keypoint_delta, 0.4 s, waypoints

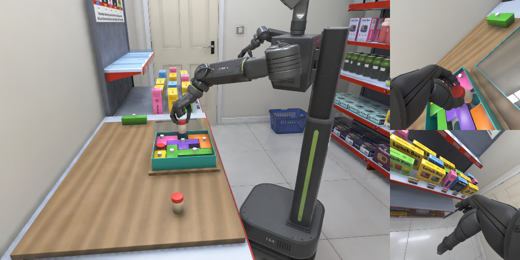R 332 248 1684, 0 100 0, -85 0 53, 81, tips 13 -10 103, 18 89 104, 3 90 105, -11 90 102, -24 88 86. L -59 359 915, 0 100 -3, 99 0 17, 24, tips 12 -21 104, 20 -57 105, 5 -58 105, -9 -36 47, -18 -35 43. Base. Camera 490, -1 40 92, 100 2 0

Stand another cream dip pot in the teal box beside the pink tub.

R500500500t500500500 L501511503483499491513499496t501485496i499506499m501507498r500501500l500500500 B500500500
